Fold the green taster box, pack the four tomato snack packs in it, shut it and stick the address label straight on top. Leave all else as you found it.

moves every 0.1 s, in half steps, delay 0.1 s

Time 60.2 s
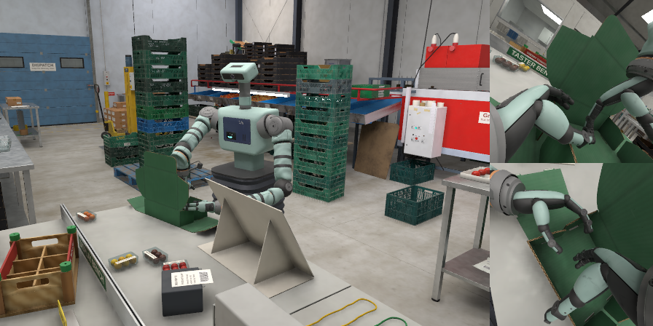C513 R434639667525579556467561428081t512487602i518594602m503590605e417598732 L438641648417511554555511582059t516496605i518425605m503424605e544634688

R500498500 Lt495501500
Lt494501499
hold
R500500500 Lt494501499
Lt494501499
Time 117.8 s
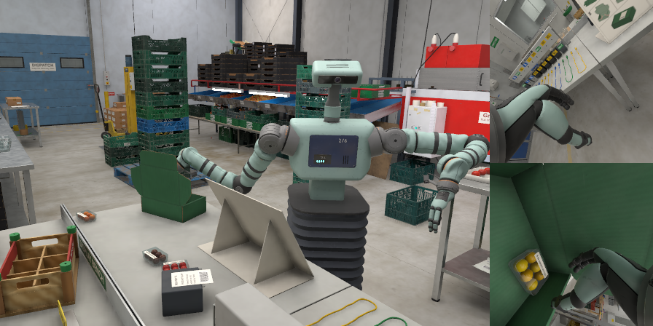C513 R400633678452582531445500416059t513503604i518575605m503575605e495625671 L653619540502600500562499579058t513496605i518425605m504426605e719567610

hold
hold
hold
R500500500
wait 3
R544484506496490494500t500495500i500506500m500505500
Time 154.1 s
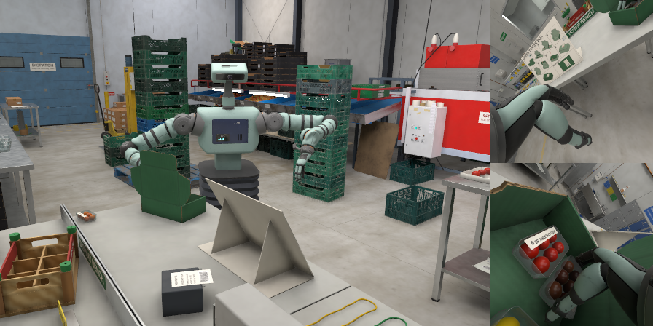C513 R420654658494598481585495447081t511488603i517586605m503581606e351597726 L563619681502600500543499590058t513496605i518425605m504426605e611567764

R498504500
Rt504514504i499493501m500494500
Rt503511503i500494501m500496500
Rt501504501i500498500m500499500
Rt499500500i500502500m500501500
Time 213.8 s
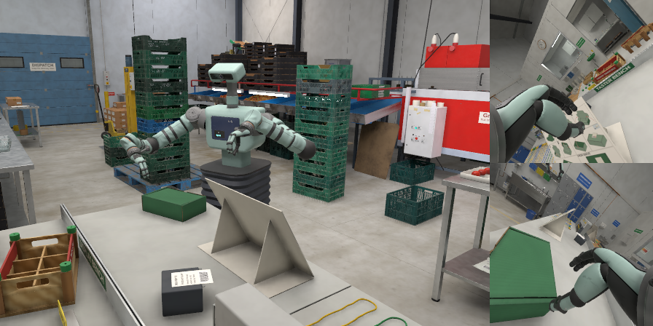C513 R380619684529594485537474411066t513500605i517579605m504578605e365602781 L489579631483589458539545580031t513482604i517439605m504438605e571585683

L566486467492464502500
L566488467490464503500
L566488467490464503500
L566486467490462503500
L566486467490462503500
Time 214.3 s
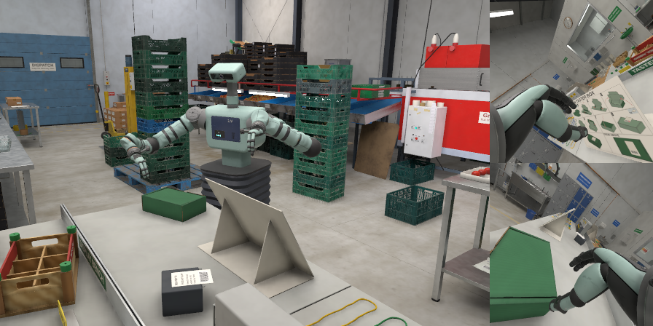C513 R381619684529595485537474411066t513500605i517579605m504578605e365602781 L508575622497585447509553584037t513485605i517436606m504436605e576584686

L560488469492466502500
L537492482494480500500
L512496497498492500500
L502498502500498500500
hold
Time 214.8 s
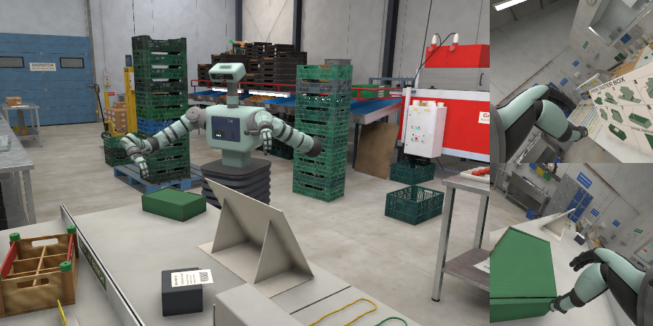C513 R381619684529595485537475411066t513500605i517579605m504578605e365602781 L519573616506582443491557582037t513485605i517436606m504436605e576585687

hold
hold
B499502499
B498505497
B497508494
B496511492
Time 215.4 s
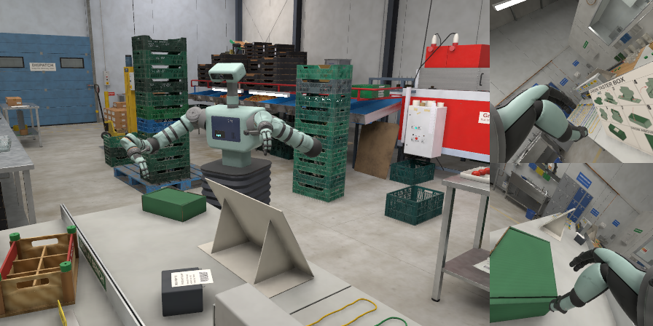C513 R381619685529595485536474410066t513500605i517579605m504578605e367602781 L519573616506582443492557582037t513485605i517436606m504436605e577585686

B495515490
B493519488
R504496500 B492522486
B491524484
B490528481
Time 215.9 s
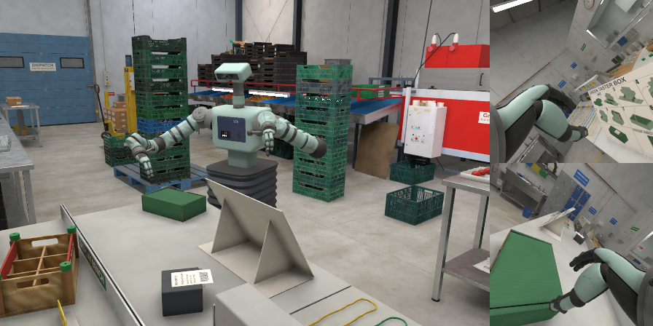C513 R387619687528595483532474409066t513500605i517579605m504578605e378602785 L522573612503582443496557582037t513485605i517436606m504436605e584585678

B489531479
B488534477
B487537476
B486540474
B485543472
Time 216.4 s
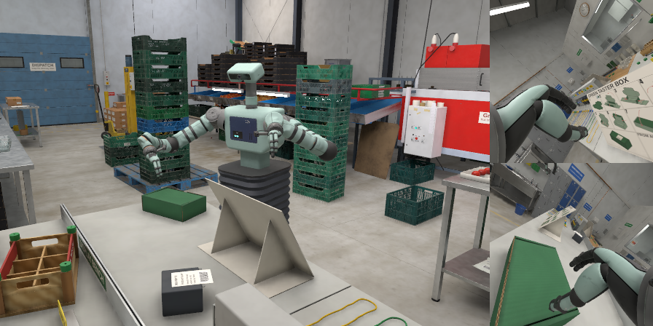C513 R399619691526595481524474406066t513500605i517579605m504578605e399602789 L526573605498582443503557582037t513485605i517436606m504436605e594585664

B484545470
B483548468
B482550466
B482553465
B481555464
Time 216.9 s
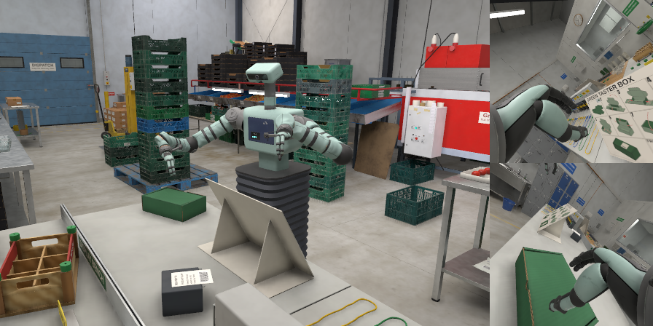C513 R416619695524595478512474404066t513500605i517579605m504578605e429602792 L531573593491582443513557581037t513485605i517436606m504436605e606585644

B480557462
B480559461
B480561460
B479562459
B478564458
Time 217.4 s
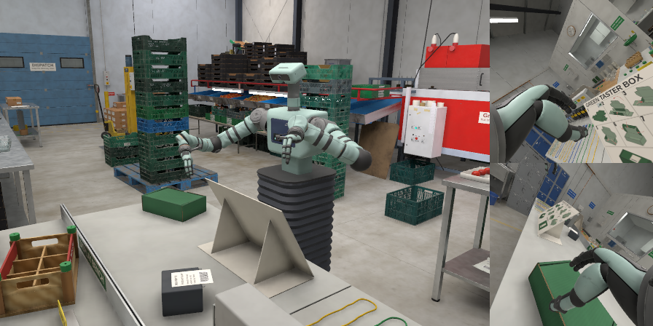C513 R437619696520595474498474403066t513500605i517579605m504578605e465602790 L536573579483582445525557578037t513485605i517436606m504436605e618585617

B478565457
B478566456
B478568455
B477569455
B477569455
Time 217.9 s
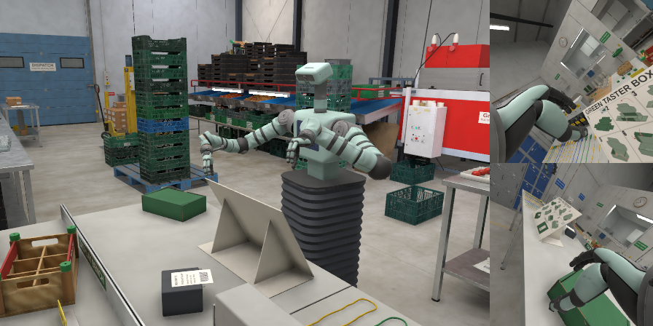C513 R461619695515595471481474405066t513500605i517579605m504578605e505602782 L538573561474582449538557573037t513485605i517436606m504436605e625585585

B477569454
B477570454
B476570454
B476570453
B477570453
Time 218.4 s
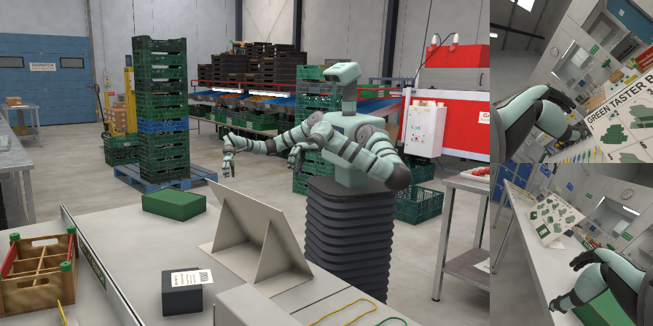C513 R485619688510595469464474410066t513500605i517579605m504578605e545602766 L537573543465582455550557565037t513485605i517436606m504436605e627585550

B477570454
B477570454
B477569455
B477568455
B478567456
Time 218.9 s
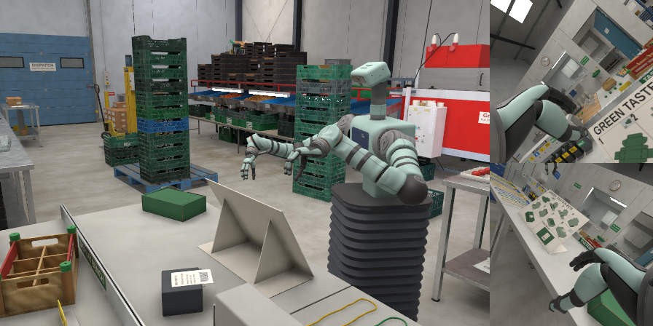C513 R508619677504595468449474418066t513500605i517579605m504578605e580602743 L533574525457582462561557555037t513485605i517436606m504436605e623585517

B478566457
B478565457
B479563458
B479561459
B480560460
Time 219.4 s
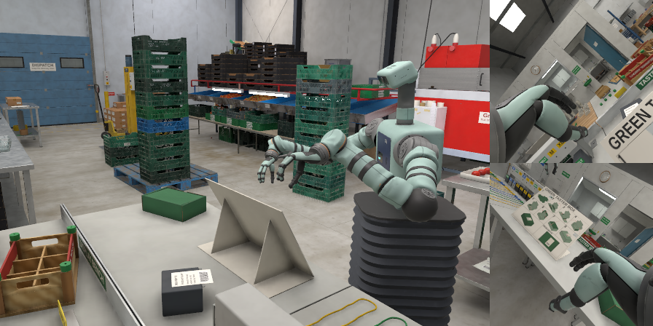C513 R527619663499595468436474428066t513500605i517579605m504578605e609602717 L527573509452582469569557544037t513485605i517436606m504436605e613585487

B480558462
B481556463
B482554464
B482552466
B483549468
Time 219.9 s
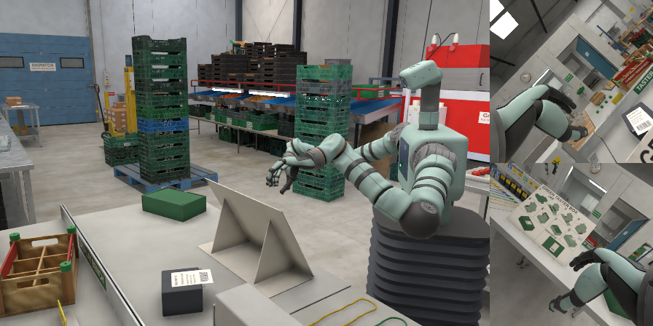C513 R541619649494595468426474438066t513500605i517579605m504578605e630602691 L518574497448582477575557533037t513485605i517436606m504436605e601585462

B484546469
B485544471
B485542473
B486538474
B487535476
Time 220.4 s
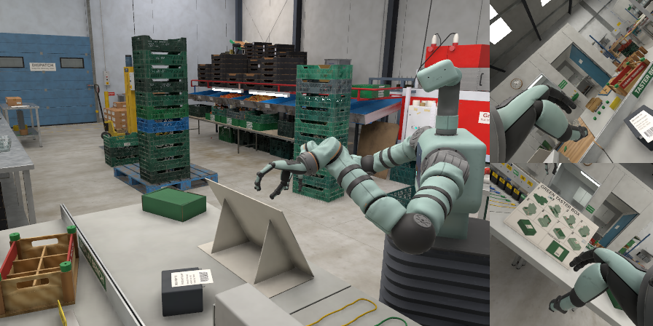C513 R551619637491595469419475447066t513500605i517579605m504578605e644602669 L511574488445582483578557524037t513485605i517436606m504436605e590585444

B488533478
B490530480
B491526483
B492523485
B493520487
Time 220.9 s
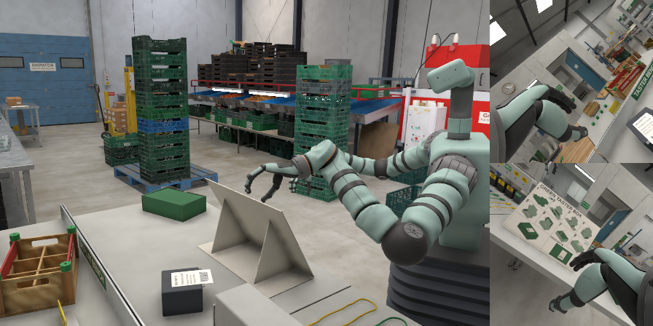C513 R557619627488595470415475453066t513500605i517579605m504578605e652602653 L505574482444582487580557518037t513485605i517436606m504436605e581585433

B494517489
B495513491
B496510493
B497507495
hold
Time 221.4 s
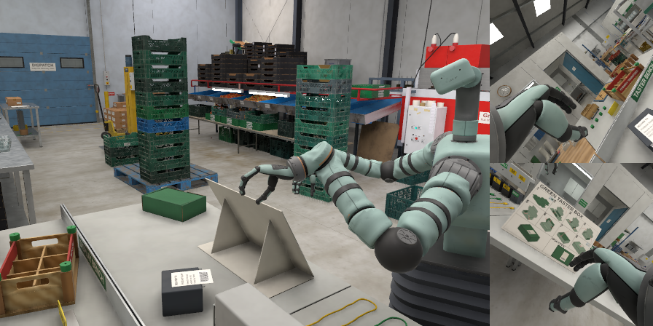C513 R559619623487595470414475456066t513500605i517579605m504578605e655602646 L503574480444582489581557515037t513485605i517436606m504436605e577585429

hold
hold
L477522487500502506500
L448550467499504512500
L438560459497504514500
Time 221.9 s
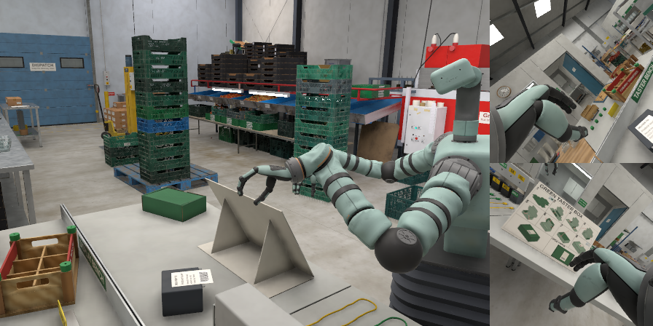C513 R560619623487595470414474457066t513500605i517579605m504578605e655602646 L498577478441580490579559514037t513485605i517436606m504436605e580587426

L438560461497504516500e521516489
L442564469497504514500
L447570477499504512500
L460578492499504510500
L474584507500504508500
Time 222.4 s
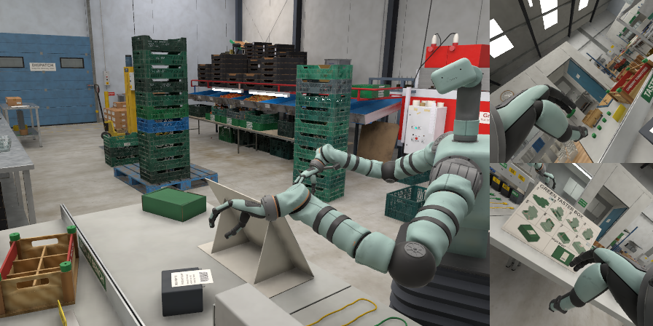C513 R560619623487595470414475457066t513500605i517579605m504578605e655602646 L481596469432573491572568510037t513486605i517436606m504436605e584595427

L487588519500502506500e500552532
L496588530e500552536
L500584536e502552540
L502584538e502550544
L504582542
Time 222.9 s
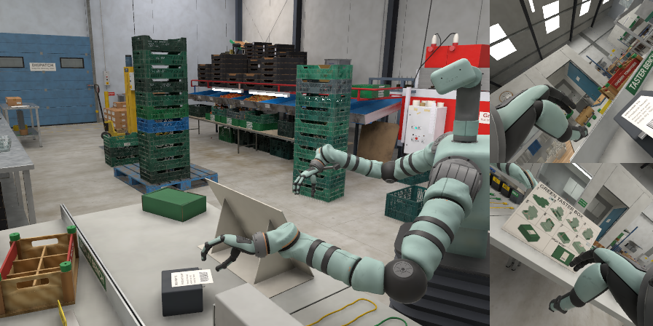C513 R560619623487595470414475457066t513500605i517579605m504578605e655602646 L478621476430571491570571509037t513486605i517436606m504436605e584609437

L506574544
L505542528
L504510508
L504498500
hold
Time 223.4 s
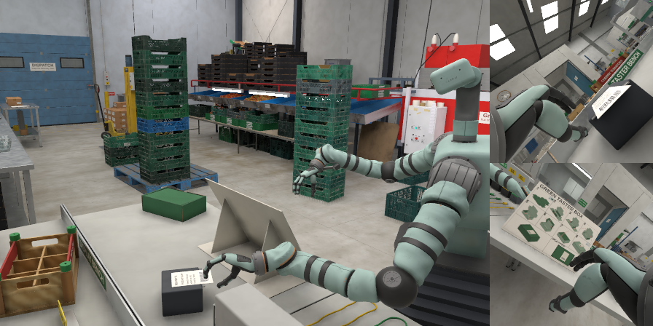C513 R560619623487595470414474457066t513500605i517579605m504578605e655602646 L478635483430570491570571509037t513486605i517436606m504436605e585615444

hold
hold
L500496500
hold
hold
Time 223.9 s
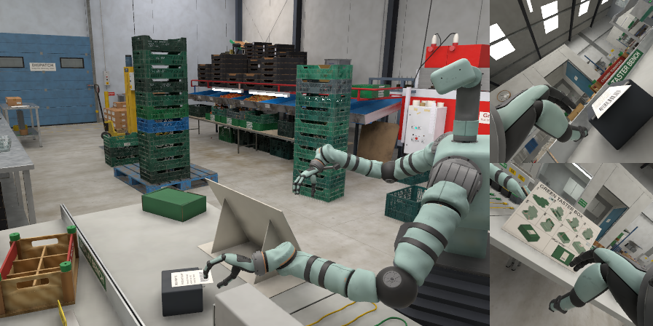C513 R560619623487595470414474457066t513500605i517579605m504578605e655602646 L478635483430571491570571509037t513486605i517436606m504436605e585615444

L502496498
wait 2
L499508510
L497520522
L497518528
L494512532
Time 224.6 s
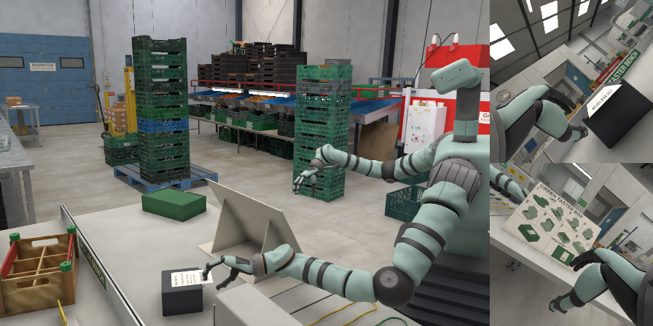C513 R560619623487595470414475457066t513500605i517579605m504578605e655602646 L477638487430571491570571509037t513486605i517436606m504436605e584617448

L492506534
L492500532e483498527
L497498518
hold
hold
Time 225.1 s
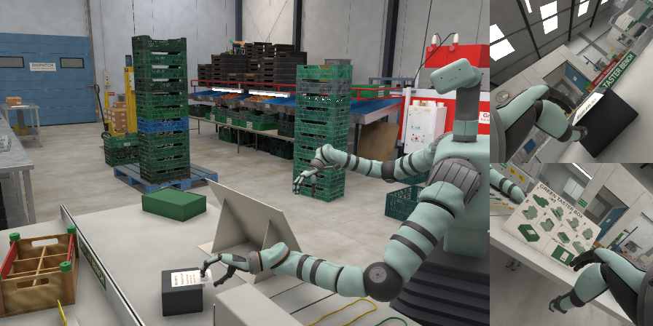C513 R560619623487595470414474457066t513500605i517579605m504578605e655602646 L475640493430571491570571509037t513486605i517436606m504436605e581618453

hold
L502496500
Lt500495500i500504500m500503500
Lt500493500i500506500m500505500
Li500506500
Lt500494500i500507500m500505500
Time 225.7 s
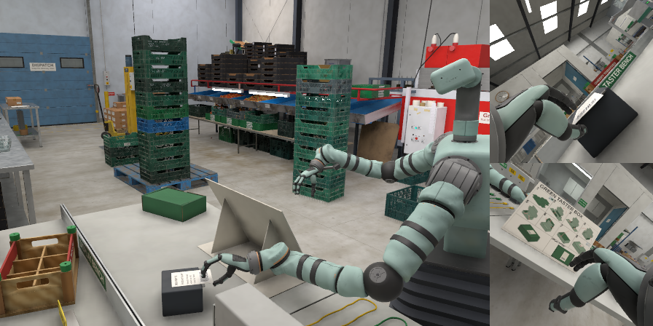C513 R560619623487595470414474457066t513500605i517579605m504578605e655602646 L475640493430571491570571509027t513480605i517441606m504440605e581618453

Lt500495500i500507500m500505500
Lt500495500i500507500m500505500
Lt500495500i500507500m500505500
Lt500495500i500507500m500505500
Lt500495500i500507500m500505500
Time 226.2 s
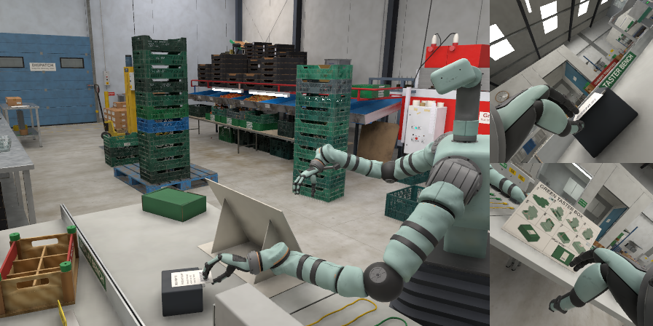C513 R560619623487595470414474457066t513500605i517579605m504578605e655602646 L475640493430571491570571509012t513473605i517451606m504447605e581618453

Lt500495500i500507499m500505500
Lt500494500m500505500
Lt500494499i500503499m500505500
Lt500498499m500505500
hold
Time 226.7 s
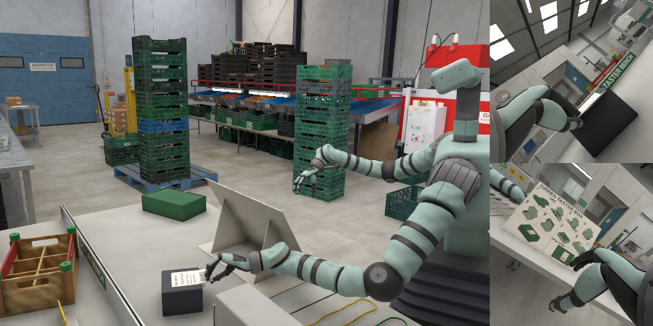C513 R560619623487595470414474457066t513500605i517579605m504578605e655602646 L475639493430570491570571509003t513470605i518455606m504454606e581618453

Lt501483494i499512495m500504497
Lt503468485i498520490m500507495
L502494500t506459476i497526485m500511493
L504480500499500512500i497526484m501512493
L504466500497500524500t505466479i497528483m501512493
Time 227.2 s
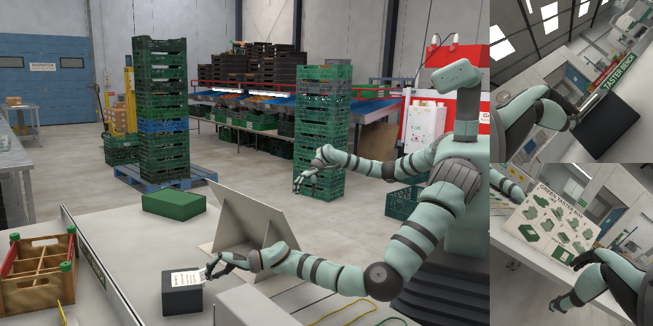C513 R560619623487595470414474457066t513500605i517579605m504578605e655602646 L475637493427567491567574509000t513463603i518455606m503455604e581618453

L506452500497500528500
L510444501496500530500t504470481
L510444499496500530500m497512493
L506448496496500530500
L502450492496500530500
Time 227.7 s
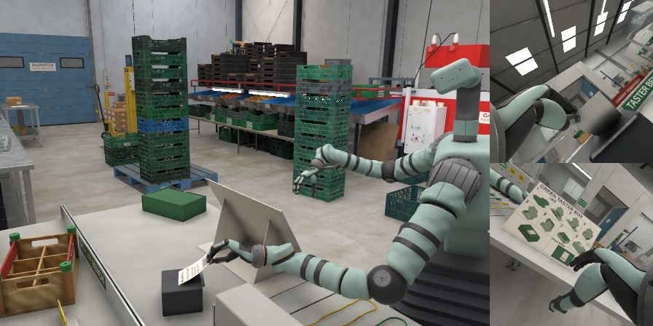C513 R560619623487595470414474457066t513500605i517579605m504578605e655602646 L476623493411545489544589505000t512462603i518457605m501455604e583619453

L503450484497500528500e495490488
L504444456
L504436430
L504426424502500494500
L506418428503500488500e503448434
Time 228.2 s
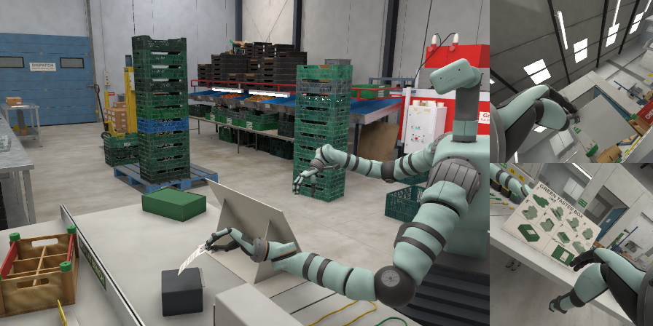C513 R560619623487595470414474457066t513500605i517579605m504578605e655602646 L476607479407536488535593505000t512462603i518457606m501455604e585613441

L507412438501500484500e499436436
L509406450501500482500e497430444
L514402463503500482500e494424452
L523400475503498484500e496422458
L540404492501498486500e500430466
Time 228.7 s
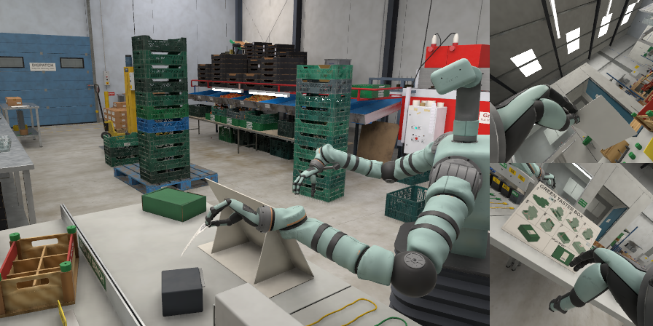C513 R560619623487595470414475457066t513500605i517579605m504578605e655602646 L479582467414550489550587507000t512462603i518457606m501455604e585593425

L556414507501500488500i497528482m503513493e503444474
L571430522501500490500e505464482
L580440532500500494500e502480492
L582446536e500490496
L576450534502500498500e492494506
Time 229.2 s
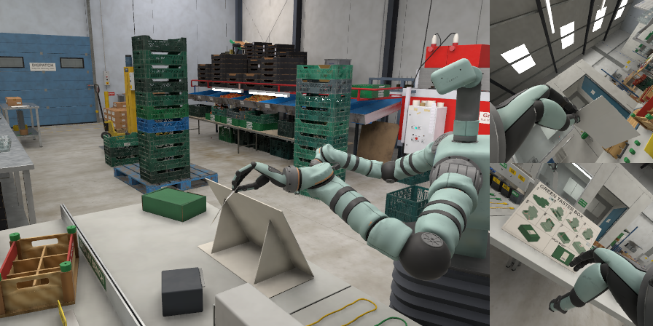C513 R560619623487595470414474457066t513500605i517579605m504578605e655602646 L499563473418556490556583506000t512462603i518457605m506454605e587583420

L549470521e492496506
L518488507e494498506
hold
Lt506471481
L502498498500500500500
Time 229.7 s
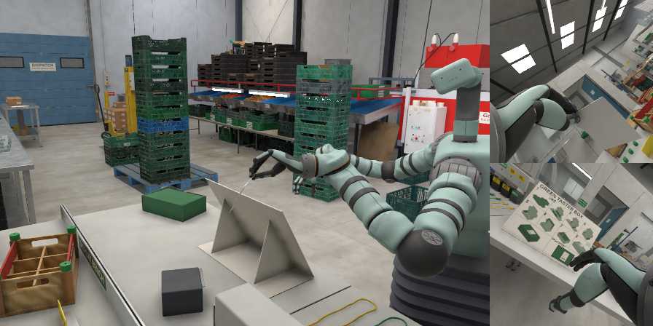C513 R560619623487595470414475457066t513500605i517579605m504578605e655602646 L504560476419557490557582507000t512462603i518457605m506454605e586582420

hold
hold
B501497502
Lt507471482m498514491 B502494504
B504490506
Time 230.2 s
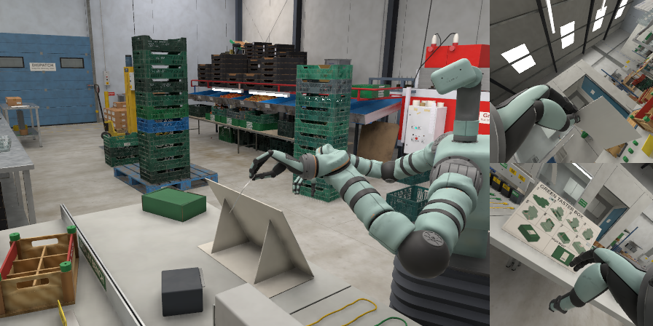C513 R559619623487595470414475456066t513500605i517579605m504578605e654602647 L505560476419557489557582508000t513462603i518457605m506454605e587582421

B505487509
B507483511
B508480513
B509477515
B510474517
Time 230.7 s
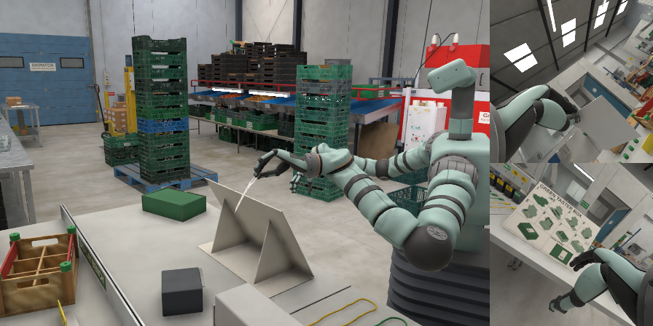C513 R556619629489595470416475452066t513500605i517579605m504578605e650602657 L509560480419557486556582510000t513462603i518457605m504455605e592582428

B512471519
B513468521
B514465523
B515463524
Lt507472483 B516460526
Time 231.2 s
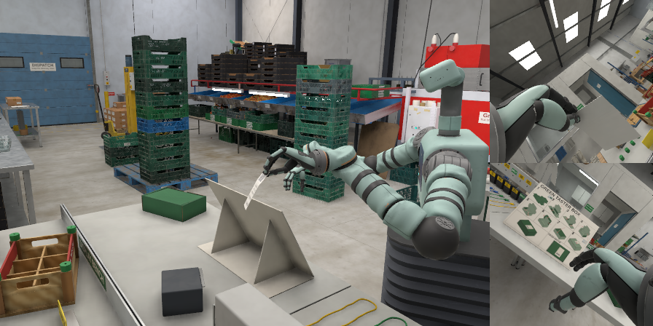C513 R550619640491595469420475445066t513500605i517579605m504578605e641602675 L515560486421557479555582515000t513462603i518457605m504455605e603582443

B518457528
B519454530
B520452532
B521450533
B522448534
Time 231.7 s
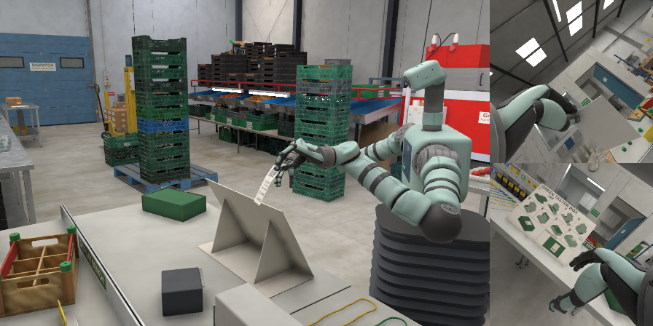C513 R539619653495595468427475436066t513500605i517579605m504578605e625602700 L523560497424557470553582521000t513462603i518457605m504455605e615582464

B522446536
Li497528481m501514491 B523444537
B524442538
B526440540
B526439541
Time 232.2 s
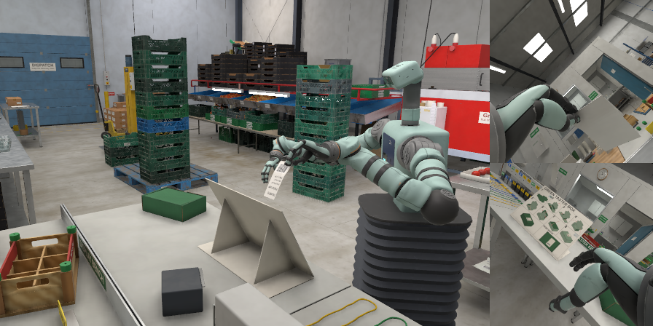C513 R524619668500595468438475426066t513500605i517579605m504578605e602602727 L531560511429557459549582529000t513463603i518457605m503455604e627582492

B526437541
B527436542
B528435543
B528434543
B528434544
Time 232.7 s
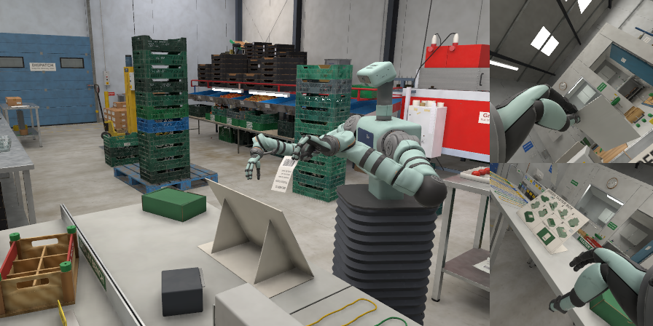C513 R505619682505595468451475417066t513500605i517579605m504578605e572602753 L537560529437557448544582537000t513463603i518457605m503455604e635582526

B529433545
B529432545
B529432545
B529432544
Lt507472484i497529481 B529432545
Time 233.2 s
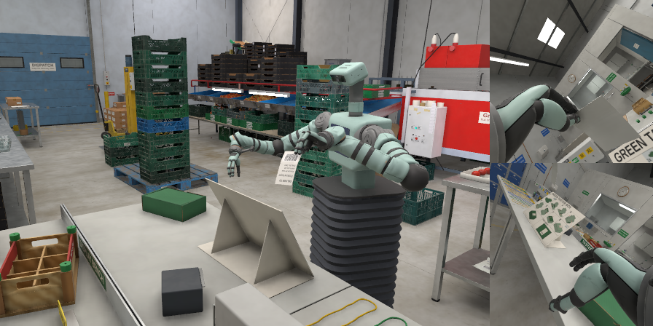C513 R482619694511595469466474410066t513500605i517579605m504578605e536602775 L541560548447557437537582544000t513463603i518457605m503455604e638582562

B529433545
B529433545
B529433544
B529433544
B528434543
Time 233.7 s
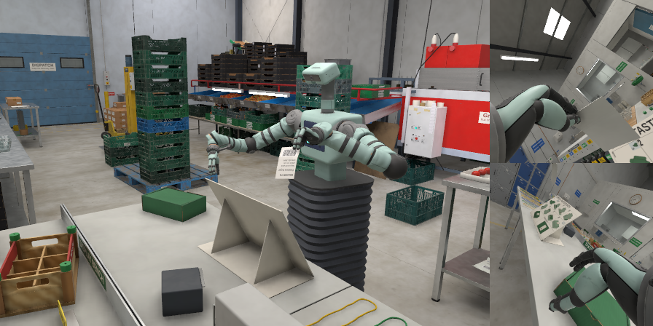C513 R457619700516595472482475405066t513500605i517579605m504578605e496602789 L541560567459557429529582549000t512463603i518458605m503455604e634582598

B527435543
B527436542
B527438541
B526439540
B525441540
